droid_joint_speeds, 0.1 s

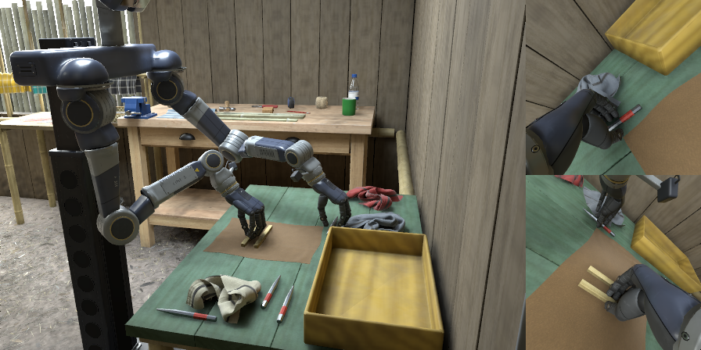R joints -11 11 -37 100 -22 -84 49, 416 9 18, 0 0 -100, 100 -5 0, 8, tips 15 34 125, 21 56 126, 4 56 125, -13 56 121, -27 53 109. L joints 23 47 -60 64 25 -58 24, 638 123 16, 0 1 -100, -99 15 0, 23, tips 15 -28 125, 21 -65 125, 4 -66 125, -12 -66 122, -27 -68 109. Torso joints 569. Base. Camera 776 -1149 580, -26 92 -30, 97 26 -2

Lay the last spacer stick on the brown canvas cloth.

[0.00, 0.00, 0.00, 0.00, 0.00, 0.00, 0.00, 0.91, 0.000, -0.023, 0.001, -0.002, 0.030, 0.000, 0.000, 0.020, -0.010, -0.008, 0.022, -0.001, -0.001, 0.020, 0.000, 0.00, 0.00, 0.00, 0.00, 0.00, 0.00, 0.00, 0.86, 0.000, 0.000, 0.000, 0.000, 0.000, 0.000, 0.000, 0.000, 0.000, 0.000, 0.011, 0.001, -0.001, 0.010, 0.000, 0.000, 0.000, 0.000, 0.00]
